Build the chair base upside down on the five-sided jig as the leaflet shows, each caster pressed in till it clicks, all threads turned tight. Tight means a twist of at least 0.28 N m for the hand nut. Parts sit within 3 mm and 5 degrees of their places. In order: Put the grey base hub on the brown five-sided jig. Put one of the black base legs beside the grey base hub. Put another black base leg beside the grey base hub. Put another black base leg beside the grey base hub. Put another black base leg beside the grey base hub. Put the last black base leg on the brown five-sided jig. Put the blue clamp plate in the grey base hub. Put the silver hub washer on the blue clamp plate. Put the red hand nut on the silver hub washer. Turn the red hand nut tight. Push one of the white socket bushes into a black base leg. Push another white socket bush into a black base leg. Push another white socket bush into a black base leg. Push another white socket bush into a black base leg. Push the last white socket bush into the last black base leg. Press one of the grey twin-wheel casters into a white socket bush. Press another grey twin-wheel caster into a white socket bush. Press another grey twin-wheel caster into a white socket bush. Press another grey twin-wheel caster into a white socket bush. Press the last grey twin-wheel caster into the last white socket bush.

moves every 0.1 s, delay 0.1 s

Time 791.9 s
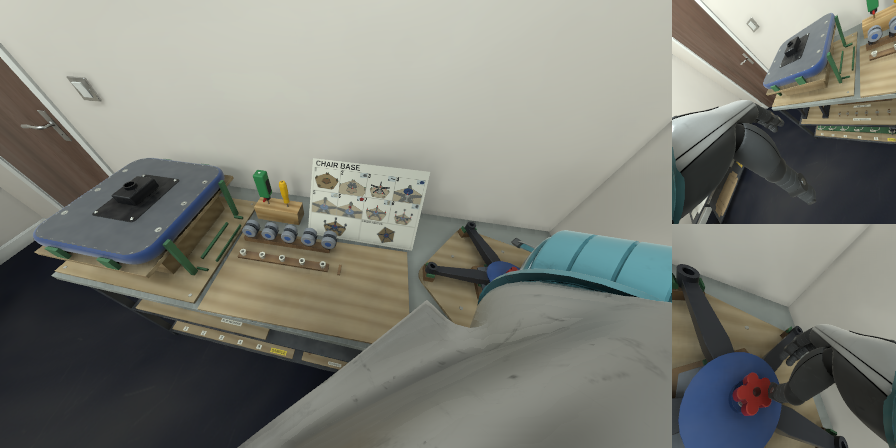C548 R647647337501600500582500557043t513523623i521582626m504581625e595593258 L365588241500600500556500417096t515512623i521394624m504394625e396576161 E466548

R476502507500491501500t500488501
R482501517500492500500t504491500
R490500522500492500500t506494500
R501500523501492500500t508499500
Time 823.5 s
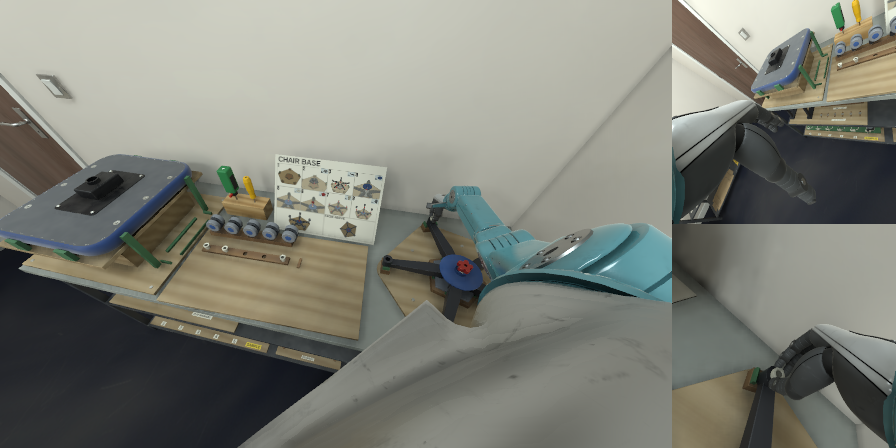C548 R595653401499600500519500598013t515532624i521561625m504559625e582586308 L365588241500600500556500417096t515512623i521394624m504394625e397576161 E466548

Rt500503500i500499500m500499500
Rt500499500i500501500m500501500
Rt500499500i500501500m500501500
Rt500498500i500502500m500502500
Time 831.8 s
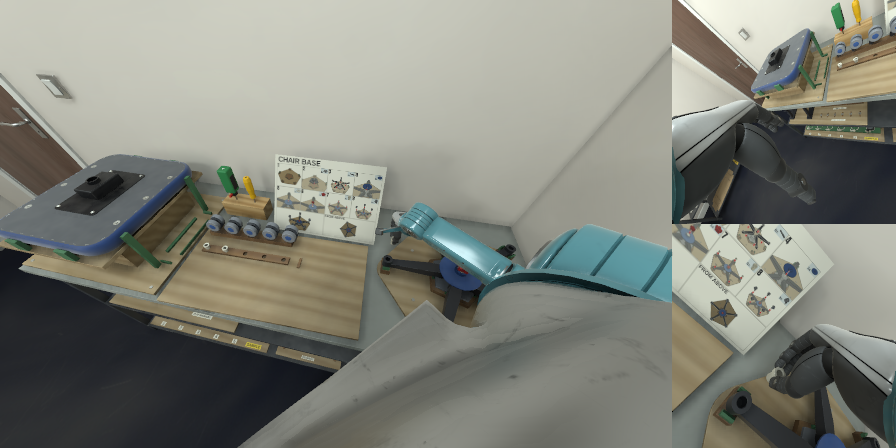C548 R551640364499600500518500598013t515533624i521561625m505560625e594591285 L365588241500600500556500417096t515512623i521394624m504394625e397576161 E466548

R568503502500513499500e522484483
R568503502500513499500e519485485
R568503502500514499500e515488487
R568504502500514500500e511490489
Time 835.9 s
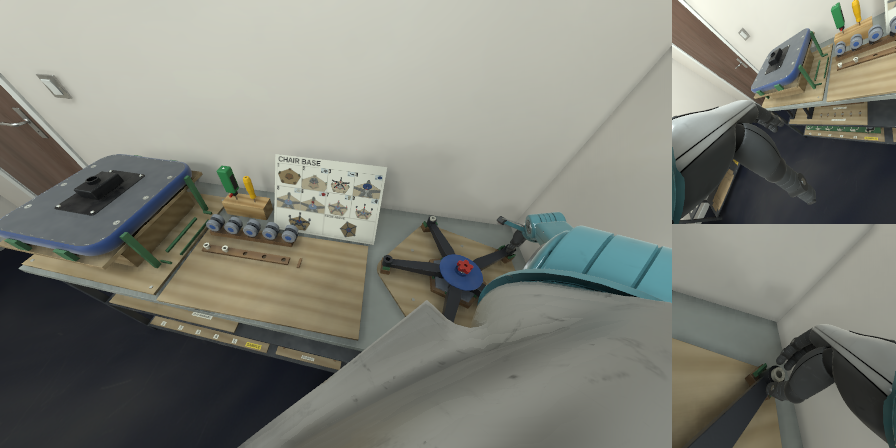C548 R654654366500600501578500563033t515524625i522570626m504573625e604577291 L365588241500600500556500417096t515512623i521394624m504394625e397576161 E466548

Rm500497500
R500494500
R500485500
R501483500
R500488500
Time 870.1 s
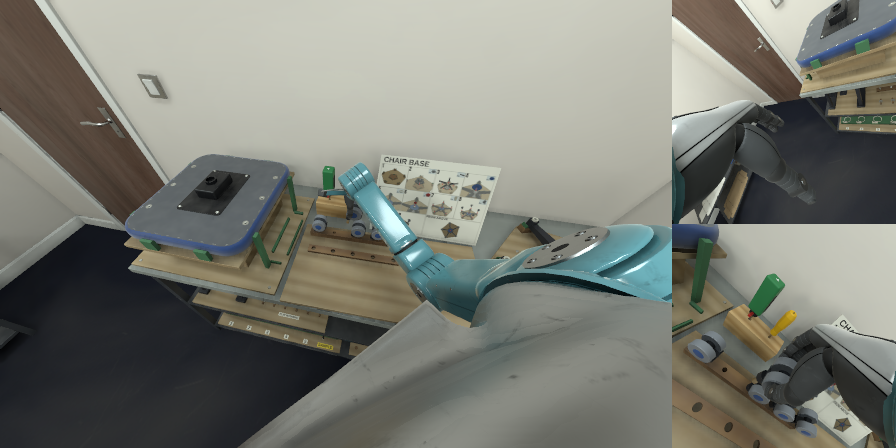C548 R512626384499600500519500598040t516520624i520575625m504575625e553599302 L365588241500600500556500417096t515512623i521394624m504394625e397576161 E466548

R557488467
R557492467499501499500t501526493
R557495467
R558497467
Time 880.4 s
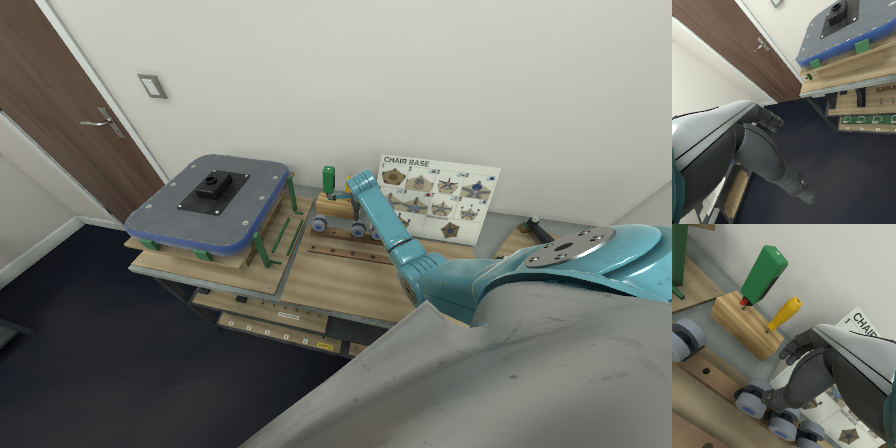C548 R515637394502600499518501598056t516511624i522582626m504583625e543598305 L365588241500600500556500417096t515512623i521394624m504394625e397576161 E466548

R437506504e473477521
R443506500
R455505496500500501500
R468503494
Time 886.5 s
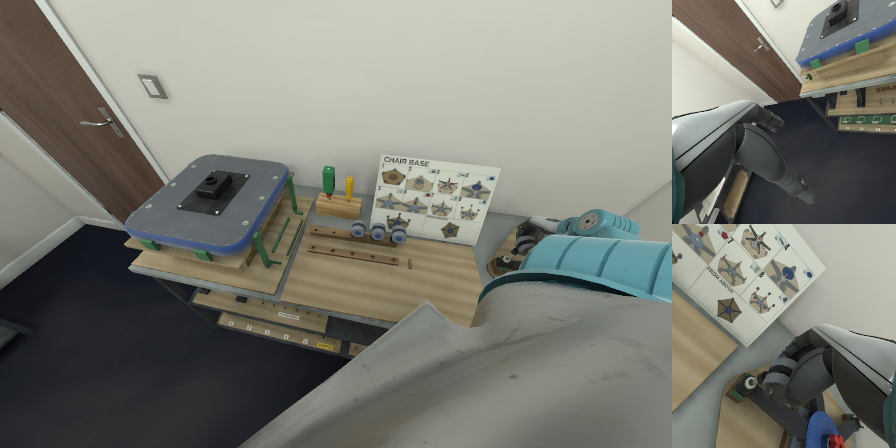C548 R645635353502600499519501598040t516519624i521574625m504574625e610578267 L365588241500600500556500417096t515512623i521394624m504394625e397576161 E466548

hold
R499500499
hold
hold
hold
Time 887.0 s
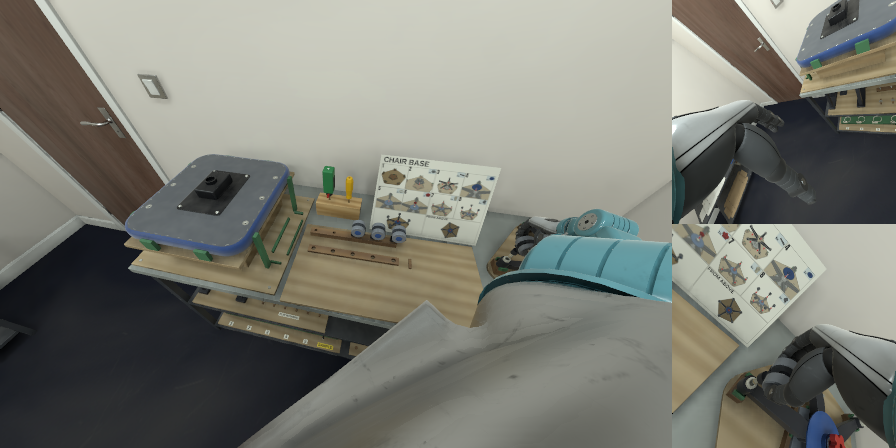C548 R645635353502600499519501598040t516519624i521574625m504574625e609578266 L365588241500600500556500417096t515512623i521394624m504394625e397576161 E466548

R499501501499500498500
R498503501499500496500
R498503501
R499504500
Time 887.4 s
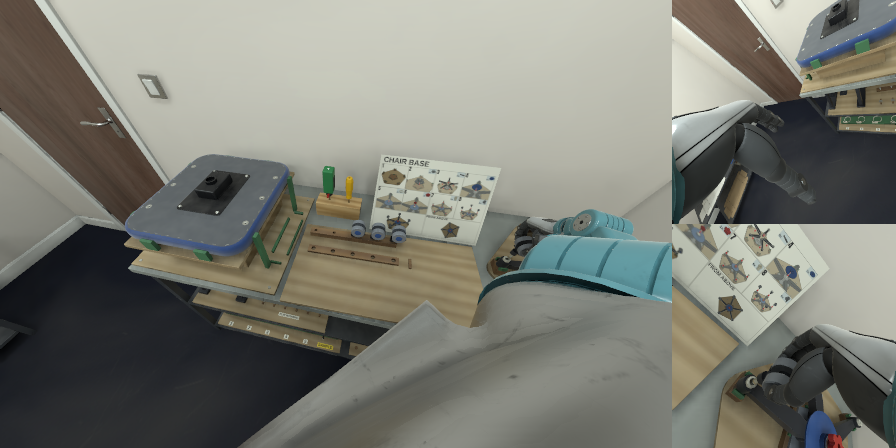C548 R645635353505600498519501598040t516519624i521574625m504574625e609578266 L365588241500600500556500417096t515512623i521394624m504394625e397576161 E466548

R500506500
R500508500
R499506500
hold
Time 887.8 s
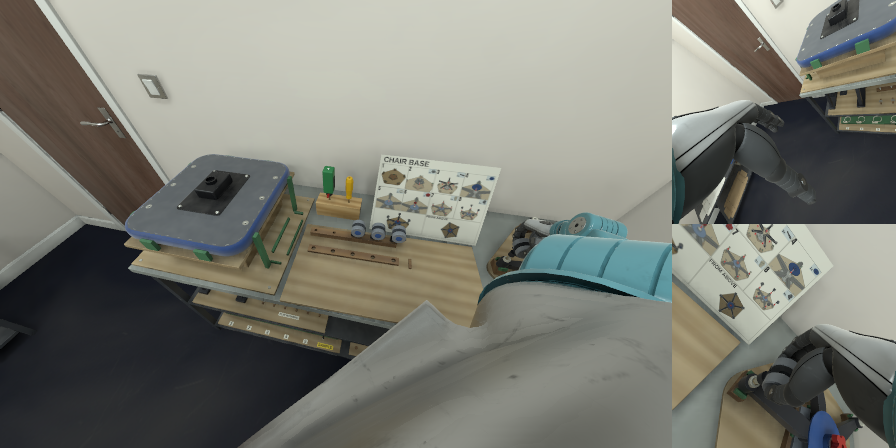C548 R645638354505600498519501598040t516519624i521574625m504574625e609579267 L365588241500600500556500417096t515512623i521394624m504394625e397576161 E466548

hold
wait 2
R501504500t502533490i500478494m500489497
R501508500t504548480i499468489m500483495
R500509500t505552475i499464486m500481494
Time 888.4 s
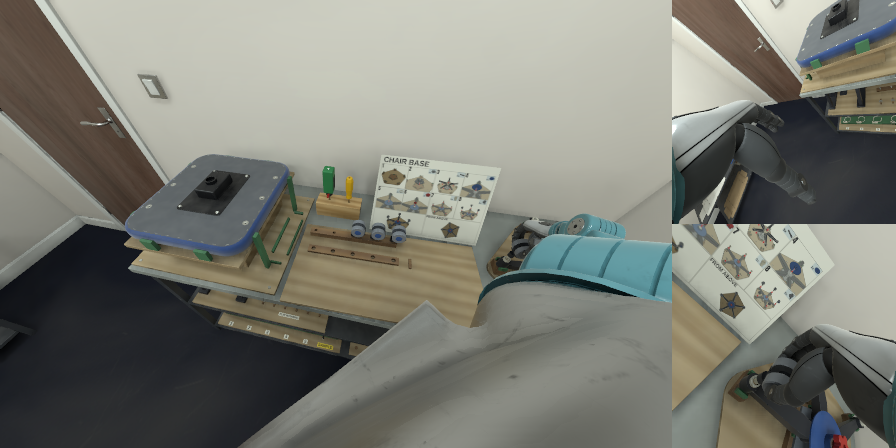C548 R645639353505600498519501598040t515519624i521574625m504574625e608580267 L365588241500600500556500417096t515512623i521394624m504394625e397576161 E466548

R500509500t506553474i499463485m501480493
R500509500
R500509500
R500512499
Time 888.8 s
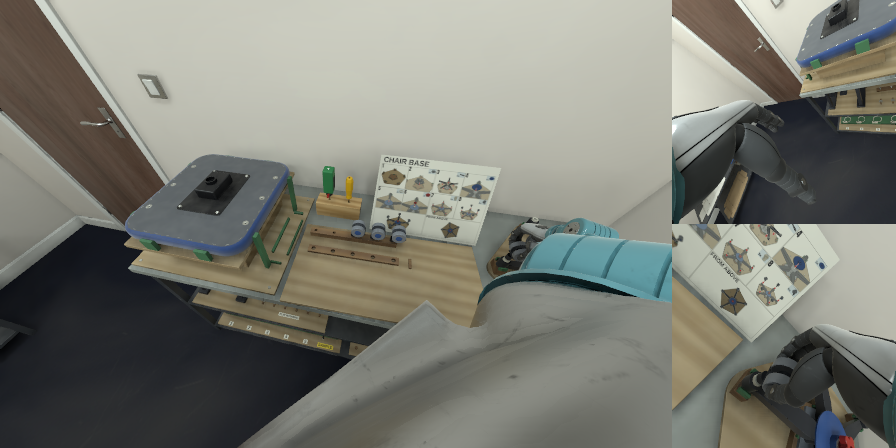C548 R645642354506600498519500598039t514519624i523573625m504574625e607581268 L365588241500600500556500417096t515512623i521394624m504394625e397576161 E466548

R500516499t508554473i496465486m500479493
R500517498
hold
R500513498
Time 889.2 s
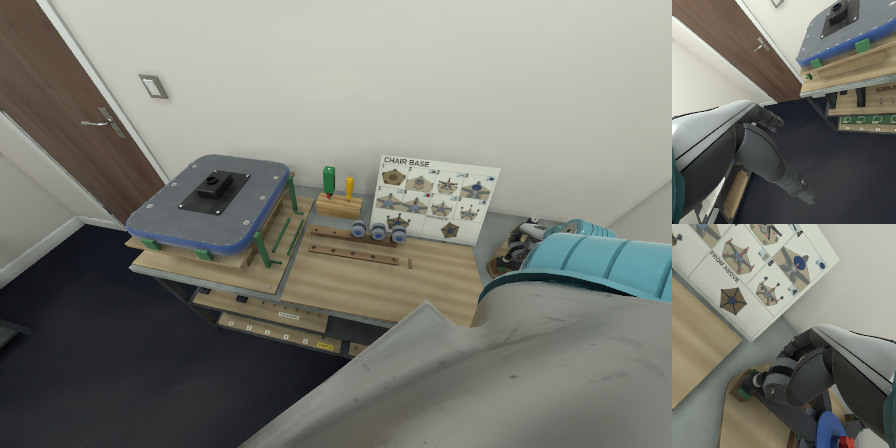C548 R645643355506600499519500598039t513519624i522572625m504573625e608581270 L365588241500600500556500417096t515512623i521394624m504394625e397576162 E466548

R500508498
R500504498
R500501499
R500499499
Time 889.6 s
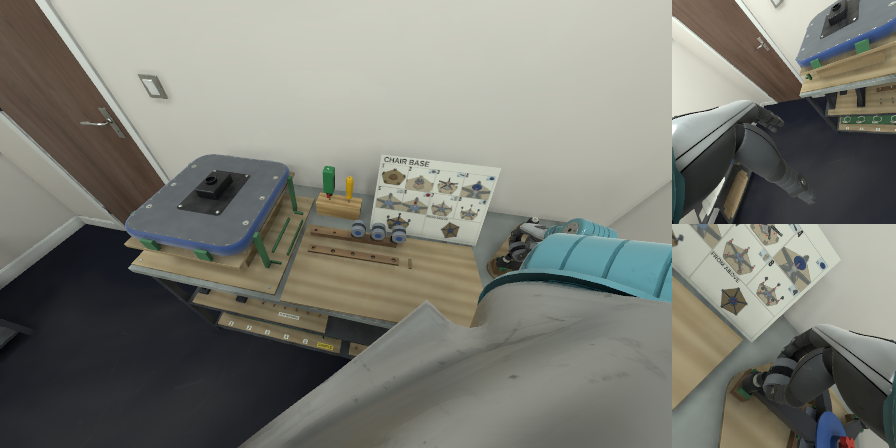C548 R645643354506600498519501598039t513519624i522572625m504574625e607581268 L365588241500600500556500417096t515512623i521394624m504394625e397576161 E466548

R500498499
R500497499
hold
Ri498464485
hold
Rt506543484i499472491m500484495
R500498499t502516497i501490498m500494499
Rt501500500i501500500m501500500
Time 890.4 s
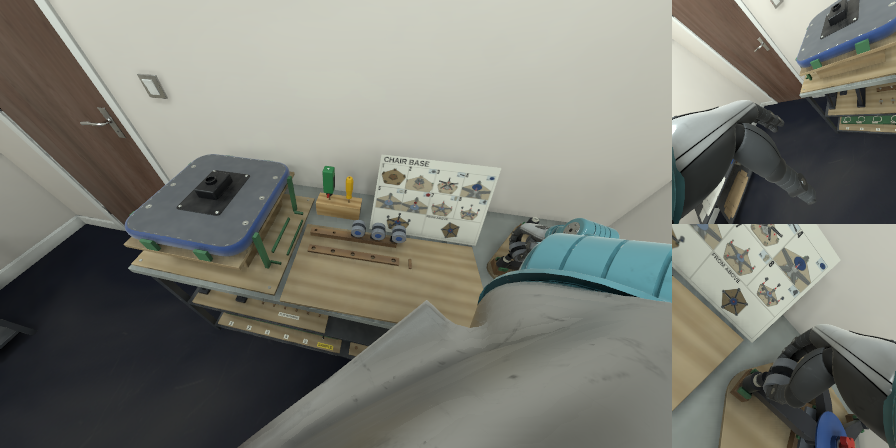C548 R644642353505600498519501598039t513519624i522573625m504574625e607581268 L364588241500600500556500417096t515512623i521394624m504394625e397576161 E466548

Rt500499500i500501500m500501500
Rt500499500i500501500m500502500
Rt500498500i500501500m500502500
Rt501494500i500505500m500505500
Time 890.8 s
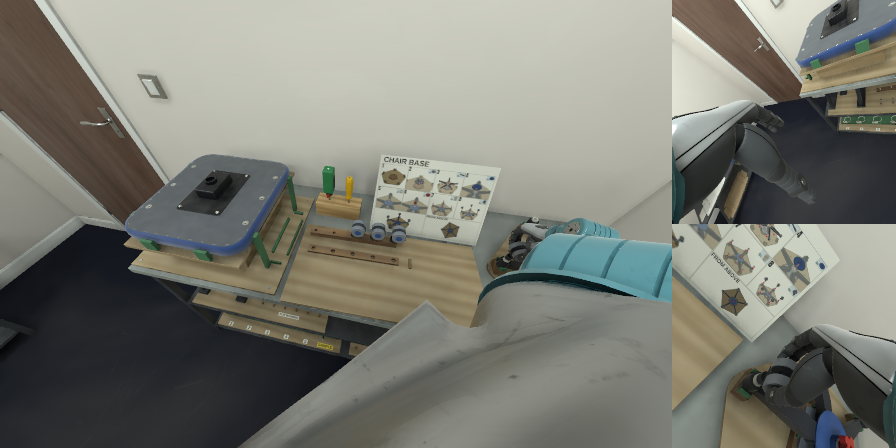C548 R645642353506600498519501598045t513516624i522576626m504577626e607581268 L365588241500600500556500417096t515512623i521394624m504394625e397576161 E466548

Rt501492500i499510500m500510499
Rt501495500i499510500m500507500
Rt501498500i499504500m500502500
R500498501t501501500i500498500m500497500
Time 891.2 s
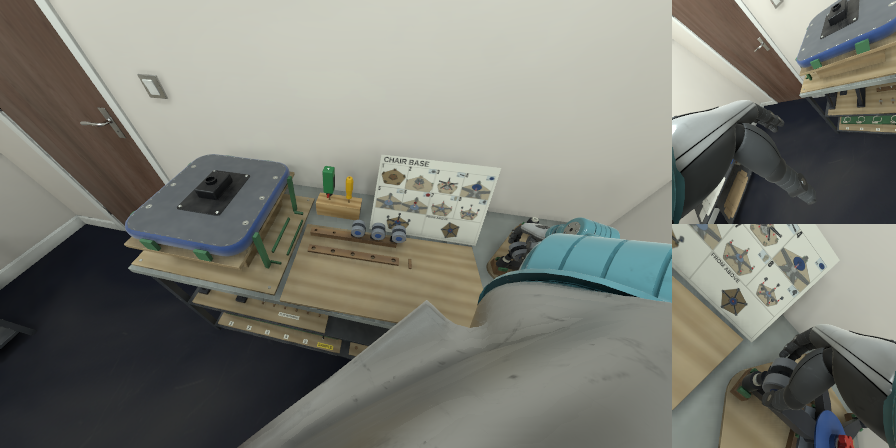C548 R645642353506600498519501598060t514510624i522584626m504585625e608581268 L365588241500600500556500417096t515512623i521394624m504394625e397576161 E466548

R500488500
R499478500
R492476502
R482479505
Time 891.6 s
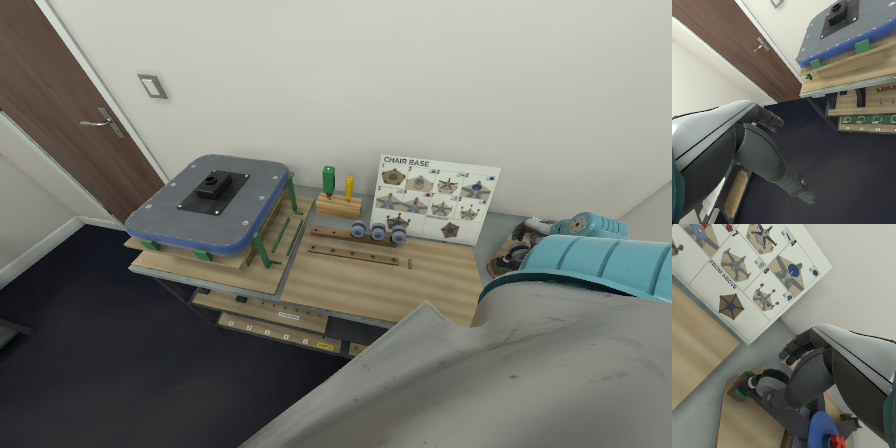C548 R644636354506600498519501598057t515511624i521583626m504582626e609579266 L365588241500600500556500417096t515512623i521394624m504394625e397576161 E466548

R465485510500500501500
R450490514
R441495516
R439498517500500501500
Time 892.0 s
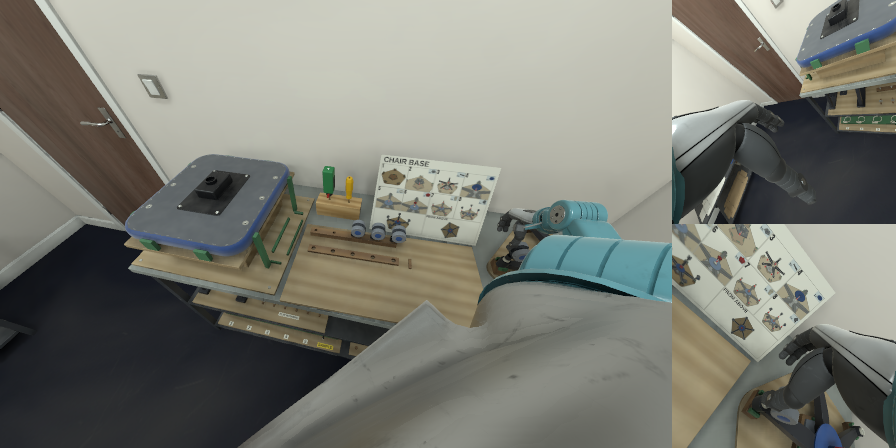C548 R628630358505600498519501598056t515511624i521583626m504582626e608580265 L365588241500600500556500417096t515512623i521394624m504394625e397576161 E466548

R438501517
R438502517
R438503517501500501500
R438504517501500502500
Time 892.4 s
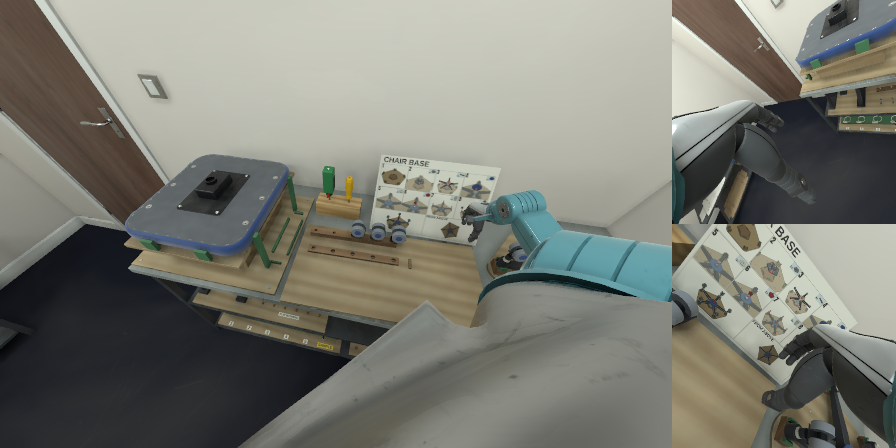C548 R601630365505600498519501598056t515511624i522583626m504582626e602587269 L365588241500600500556500417096t515512623i521394624m504394625e397576161 E466548

R438505516
R439506516
R439506517e475512527
R439507517500500501500
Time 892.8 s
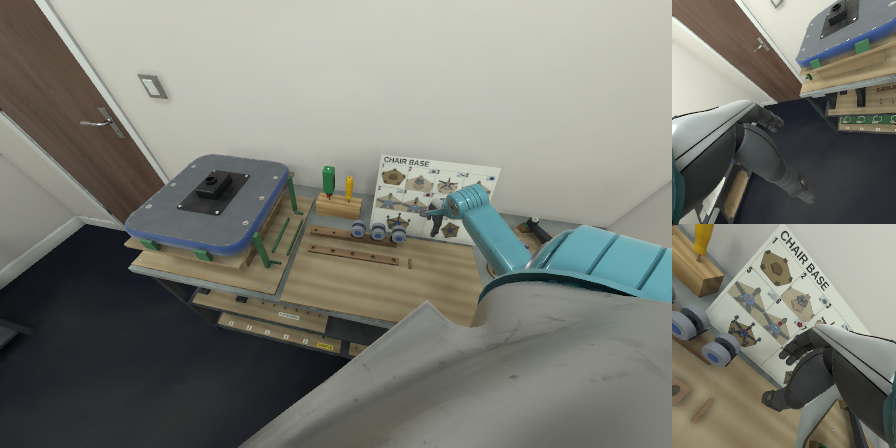C548 R578632372503600499520501598056t515511624i522583626m504582626e593593279 L365588241500600500556500417096t515512623i521394624m504394625e397576161 E466548

R439507516
R438507516501499502500
R438507516
R439508517
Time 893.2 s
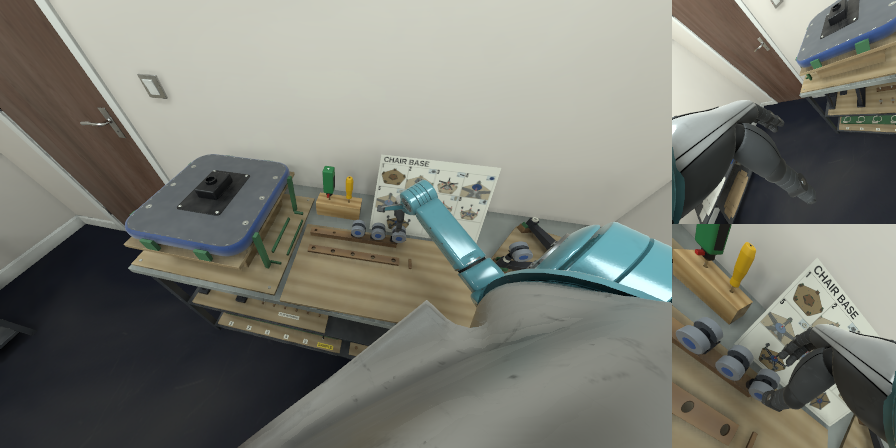C548 R549636380502600499519500598056t515511624i522583626m504582626e579598290 L365588241500600500556500417096t515512623i521394624m504394625e397576161 E466548

R440508516500500501500
R443507515
R454506512
R467505509
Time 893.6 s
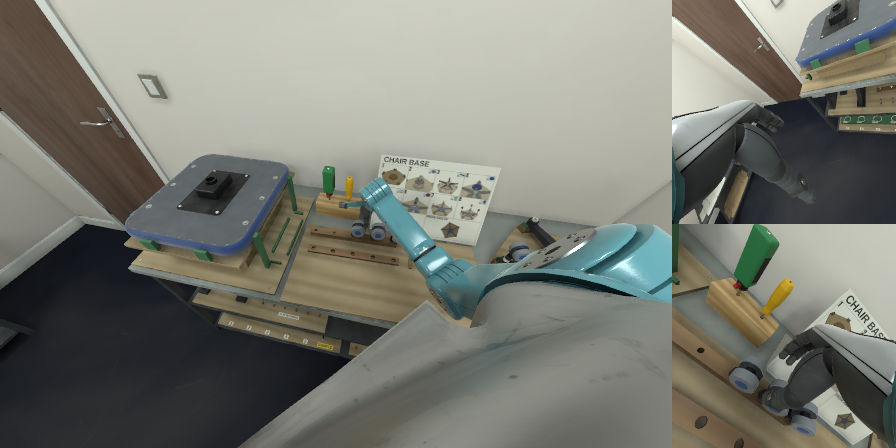C548 R524639386501600499519501598056t515511624i522583626m504582626e560600300 L365588241500600500556500417096t515512623i521394624m504394625e397576161 E466548

R482503505
R494501502501500501500
R500500500
hold
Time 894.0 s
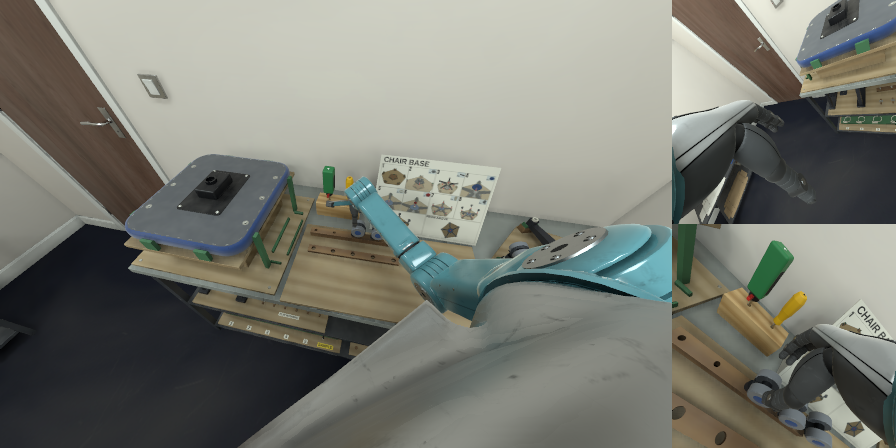C548 R517640388501600500519500598056t515511624i522583626m504582626e552599303 L365588241500600500556500417096t515512623i521394624m504394625e397576161 E466548

hold
hold
R501505499
R502509498
R501511498499499501500
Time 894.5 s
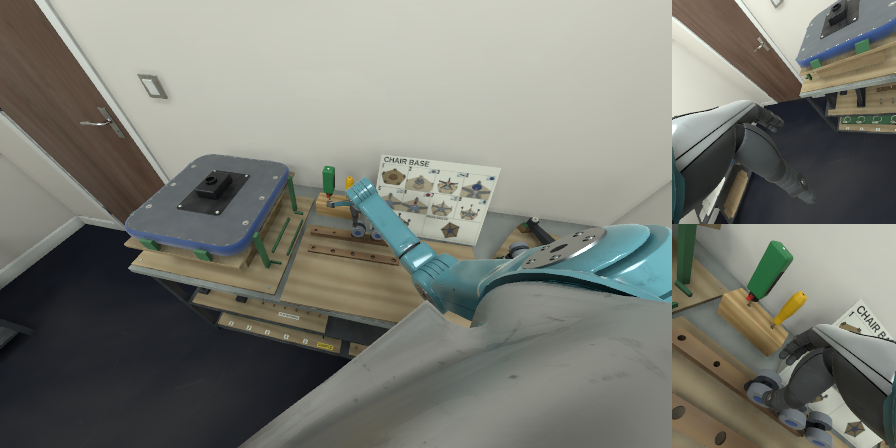C548 R518640388500600500519500598056t515511624i522583626m504582626e553599303 L365588241500600500556500417096t515512623i521394624m504394625e397576161 E466548

R500512500
R500517500500500500500
R500521500
R500521499
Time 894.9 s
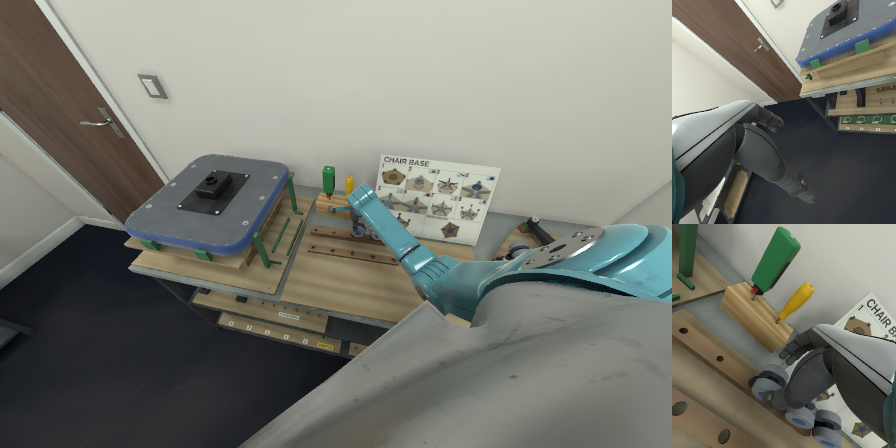C548 R518646388500600499519501598056t515511624i522583626m504582626e552600302 L365588241500600500556500417096t515512623i521394624m504394625e397576161 E466548

R500518500
R500511500
hold
hold
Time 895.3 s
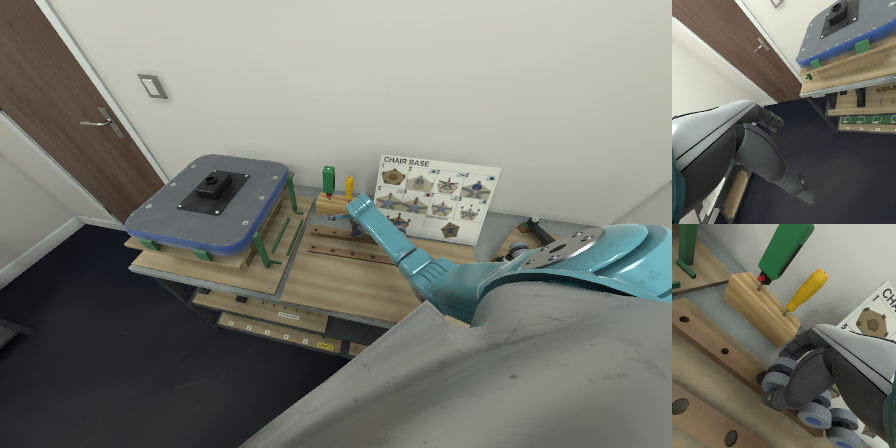C548 R518653388500600499519501598056t515511624i522583626m504582626e551600301 L365588241500600500556500417096t515512623i521394624m504394625e397576161 E466548

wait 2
Rt500503500i500498500m500497500
Rt500508500i500492500m500491500
Rt500512500i500488500m500488500
Rt500503500i500495500m500496500
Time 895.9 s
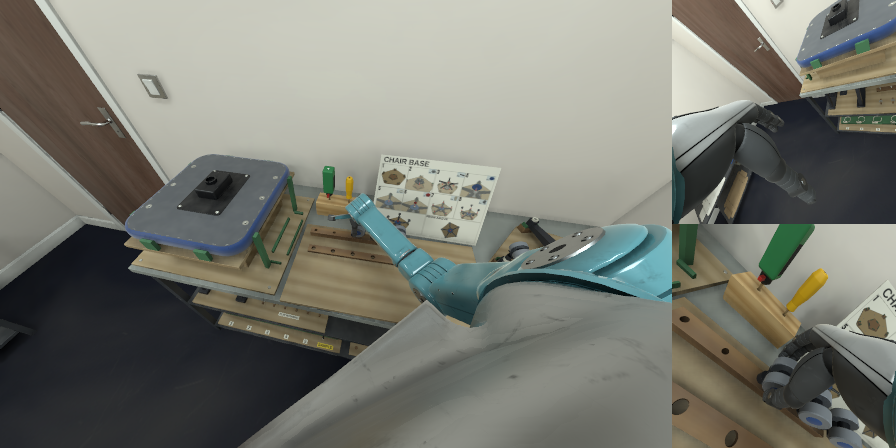C548 R518653388500600500519501598051t515514624i521580626m504579626e551600301 L365588241500600500556500417096t515512623i521394624m504394625e397576161 E466548

Rt501507499i499497499m500498499
Rt501518497i499492498m500496498
Rt502527493i499485496m500492497
Rt502525494
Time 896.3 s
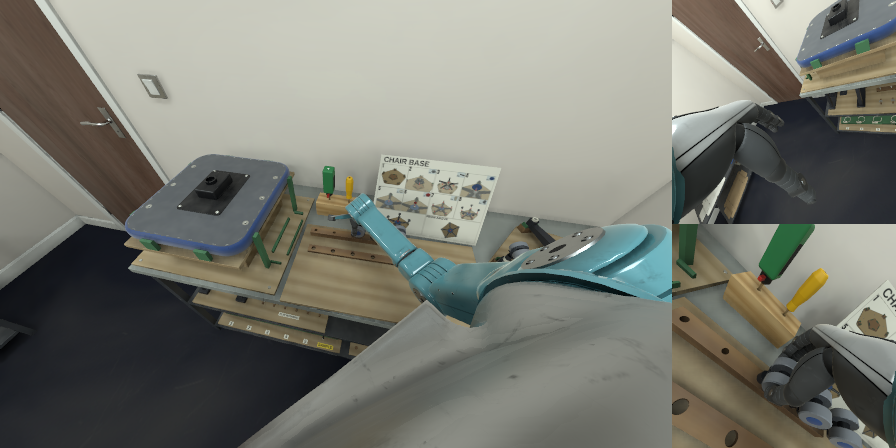C548 R518653388500600499519501598041t515519624i521575625m504575625e551600301 L365588241500600500556500417096t515512623i521394624m504394625e397576161 E466548

R500498500t502526493i500482496m500489497
R500491500
R500483500
R500478500i499483496
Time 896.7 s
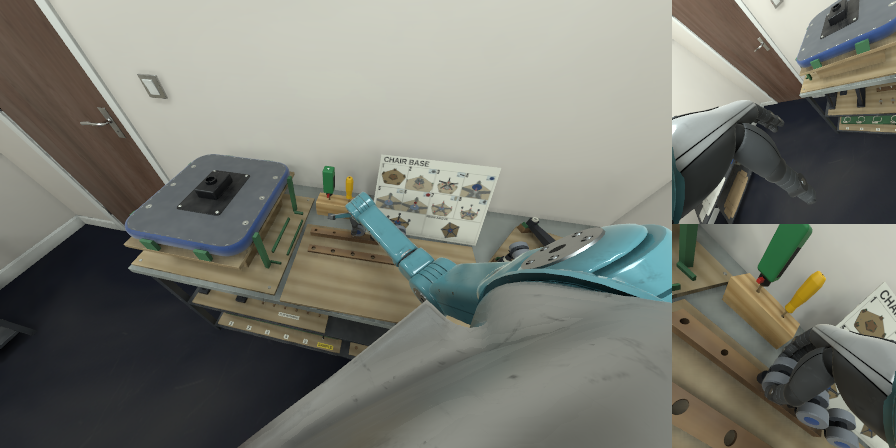C548 R518652388500600499519501598040t515519624i521575625m504575625e552600301 L365588241500600500556500417096t515512623i521394624m504394625e397576161 E466548

R501475500
R506467499
R513459496e516496504
R528457490
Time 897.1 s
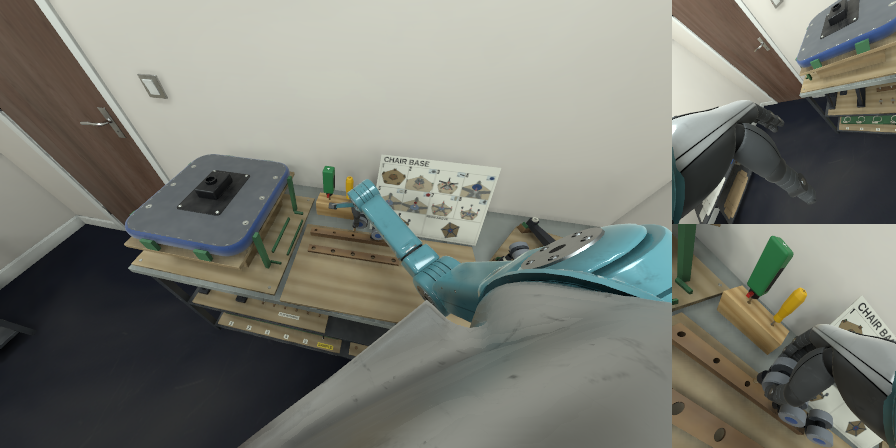C548 R520638387500600500519500598040t515519624i521575625m504575625e554600302 L365588241500600500556500417096t515512623i521394624m504394625e397576161 E466548

R543461485499501499500
R554468481
R559475479
R562481478500501500500
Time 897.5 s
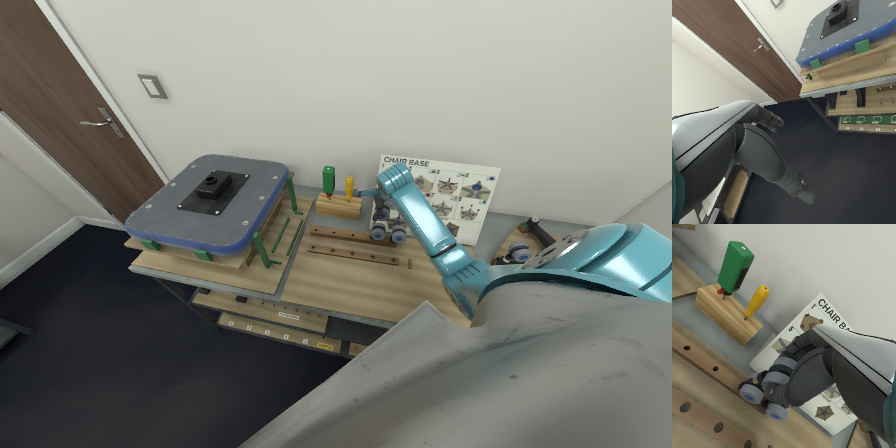C548 R538623381500600499520501598040t515519624i521575625m504575625e567599299 L365588241500600500556500417096t515512623i521394624m504394625e397576161 E466548

R564486477500502499500
R564489477t501526493
R564491478499501499500
R564494478499502499500
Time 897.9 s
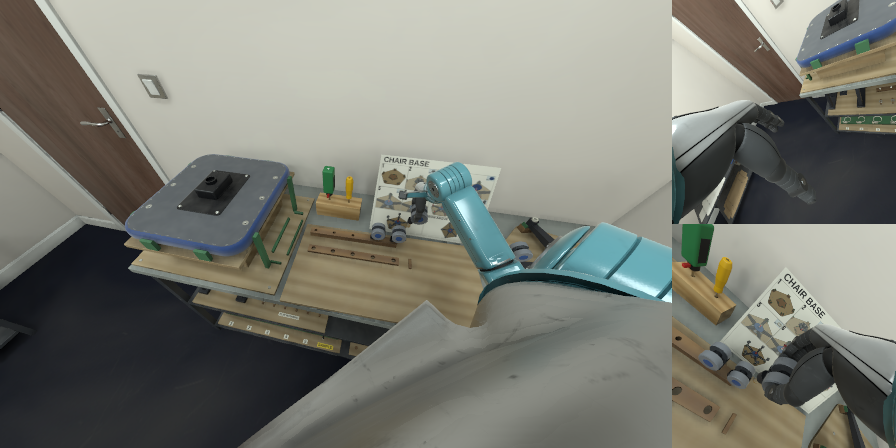C548 R561618372501600500521500598040t515519624i521575625m504575625e585596287 L364588241500600500556500417096t515512623i521394624m504394625e397576161 E466548

R563496477
R563498477
R564499477500501499500
R564500477500502499500
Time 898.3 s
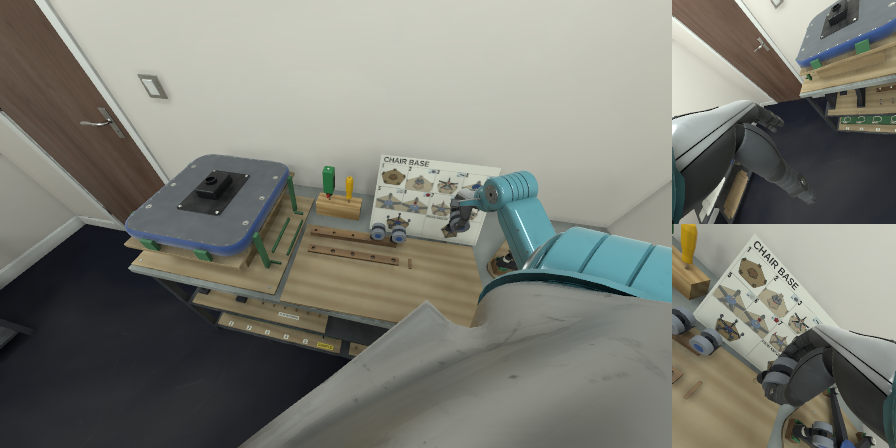C548 R592616361501600499523501597040t515519624i521575625m504575625e595593272 L365588241500600500556500417096t515512623i521394624m504394625e397576161 E466548

R564502477499502499500
R564503478
R564505477500501499500
R563507477500502498500
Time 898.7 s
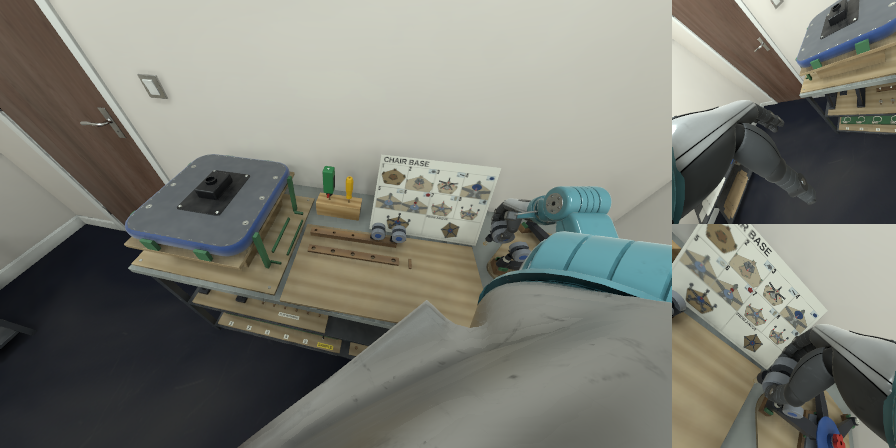C548 R619617351501600498524501597040t515519624i521575625m504575625e601588261 L365588241500600500556500417096t515512623i521394624m504394625e397576161 E466548

R563508477
R563510478
R562513478500501499500
R560518478
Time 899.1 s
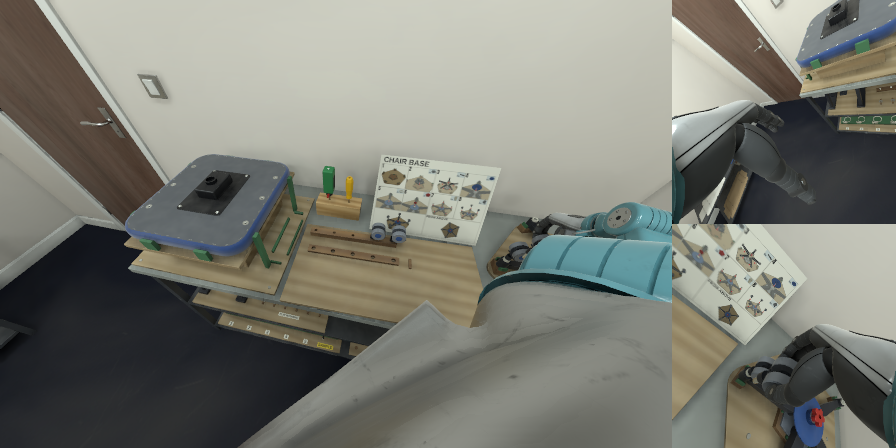C548 R646621342502600498526501597040t515519624i521575625m504575625e605583257 L365588241500600500556500417096t515512623i521394624m504394625e397576161 E466548

R555522479499501499500t500526493
R541524485499501499500
R525523491
R511515496500501499500
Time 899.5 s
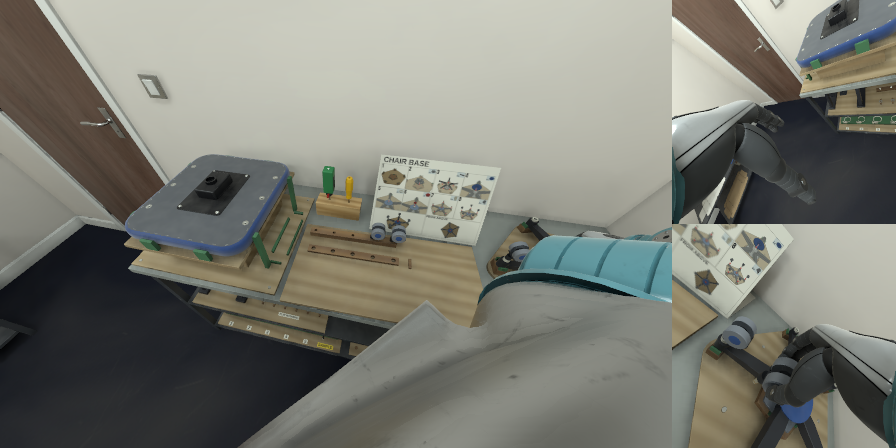C548 R666630334503600498527501596040t514519624i521575625m504575625e609578261 L364588241500600500556500417096t515512623i521394624m504394625e397576161 E466548

hold
hold
hold
B500499499
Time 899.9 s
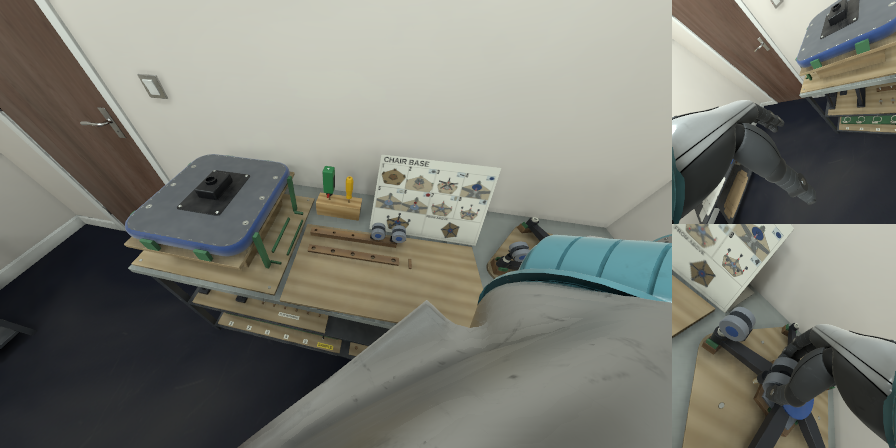C548 R668633333503600498528501596040t513519624i521575625m504575625e609579263 L365588241500600500556500417096t515512623i521394624m504394625e397576161 E466548

B498492495
B494480486
B489467475
B486456466
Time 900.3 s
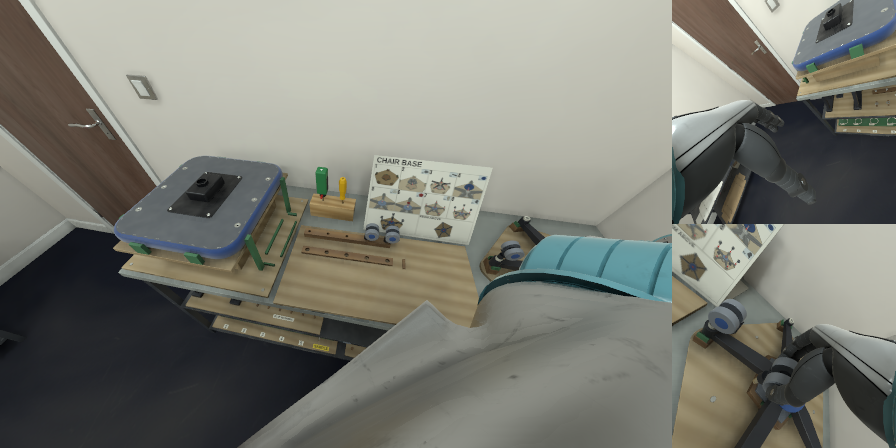C548 R668632333504600498528501596040t513519624i521575625m504575625e608579264 L365588241500600500556500417096t515512623i521394624m504394625e397576160 E466548

B483448461
B482443458
B482443458
B483448461
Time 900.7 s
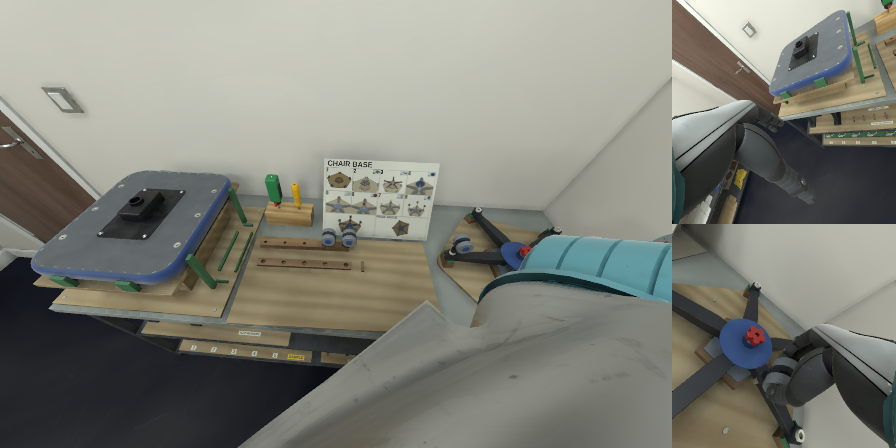C548 R668633333504600498528501596040t513519624i521575625m504575625e606579264 L365588241500600500556500417096t515512623i521394624m504394625e395576158 E466548

Rt503526493 B485455466
B489465473
B493478483
B497492493
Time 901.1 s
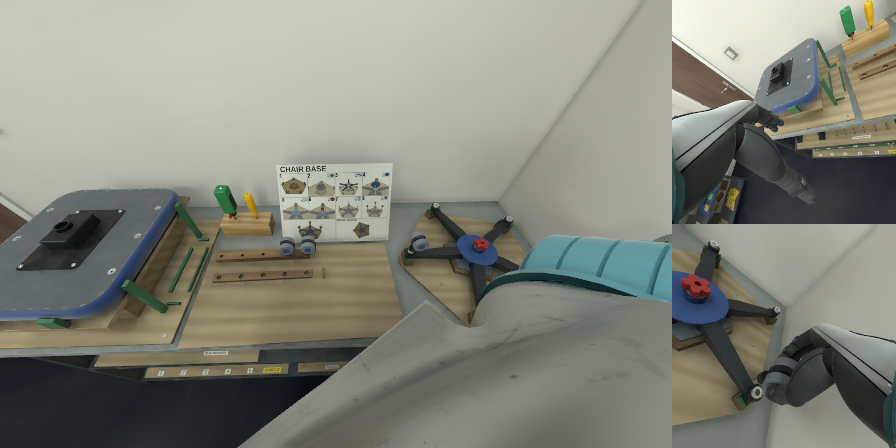C548 R668633333503600498528501596040t514519624i521575625m504575625e607579263 L364588241500600500556500417096t515512623i521394624m504394625e395576160 E466548

hold
hold
hold
hold
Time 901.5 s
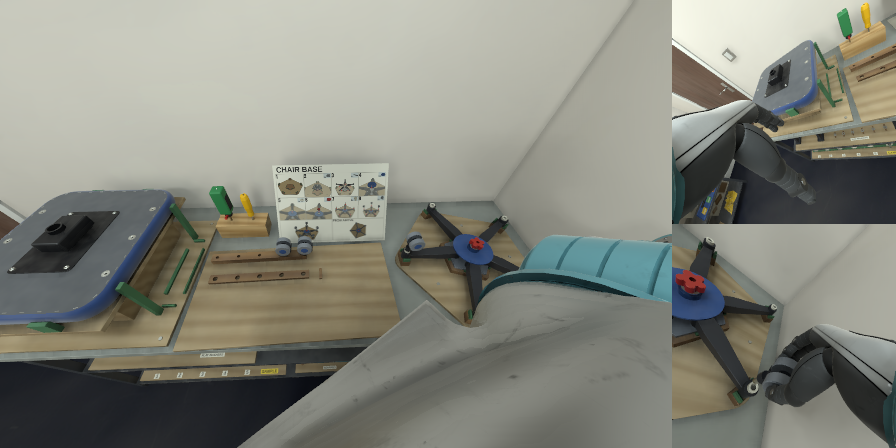C548 R668632334504600498528501596040t514519624i521575625m504575625e610579263 L365588241500600500556500417096t515512623i521394624m504394625e397576161 E466548

hold
hold
hold
hold
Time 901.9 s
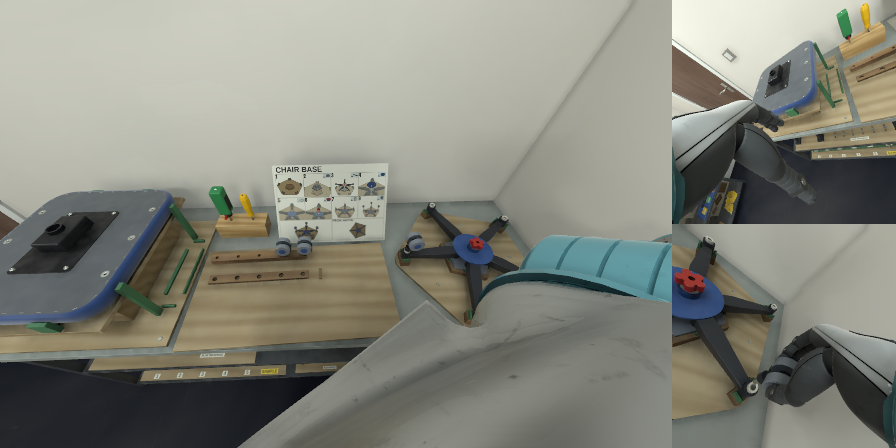C548 R668633333503600498528501596040t514519624i521575625m504575625e609579263 L365588241500600500556500417096t515512623i521394624m504394625e397576161 E466548

hold
R504503498
R507507496499500499500
R505509497
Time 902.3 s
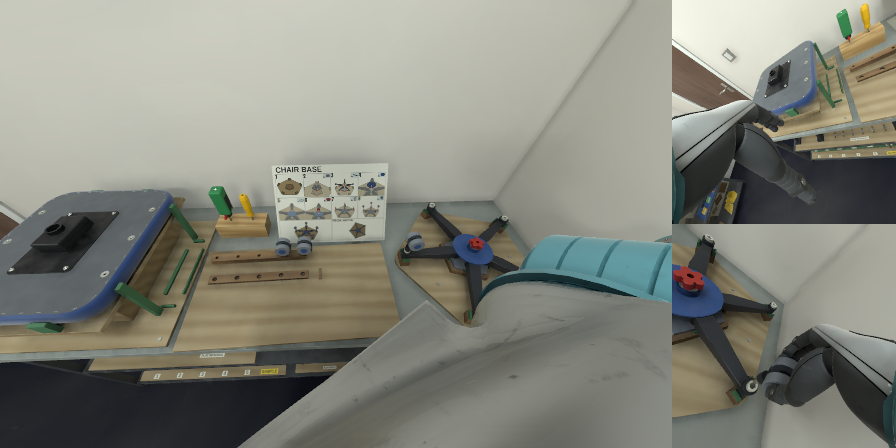C548 R669634333504600498528501596040t514519624i521575625m504575625e609578264 L365588241500600500556500417096t515512623i521394624m504394625e397576161 E466548

R502509499
R500509500
R500508501
R500506500
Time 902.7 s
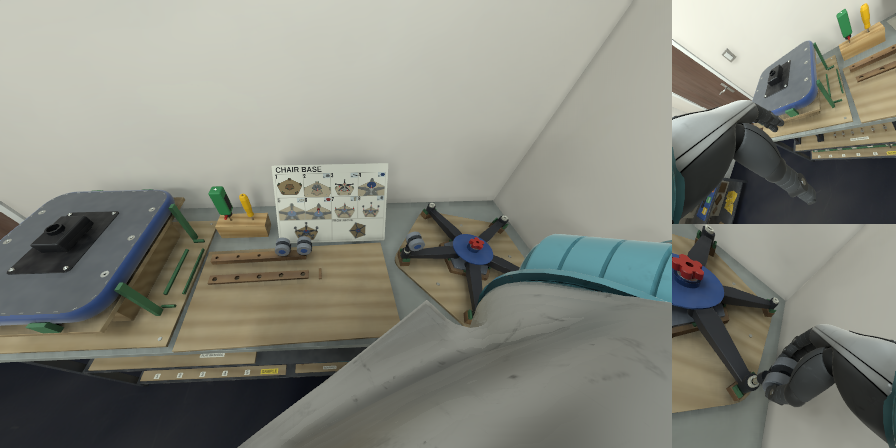C548 R670638332504600497528501596040t514519624i521575625m504575625e609579265 L365588241500600500556500417096t515512623i521394624m504394625e397576161 E466548

R500502500
hold
hold
R500504500t504539486i500474493m501484496
R500508500t506551476i499466488m501480493
